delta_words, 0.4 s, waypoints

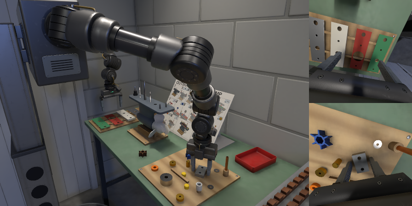R 169 545 707, 0 100 0, 89 0 -46, 52. L -285 462 1247, 0 100 1, -82 0 -57, 110. Base. Camera 560, -1 34 94, 100 3 0

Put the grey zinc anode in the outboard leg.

R up 1 tipaway 0 close 26 L right 0 B500500501
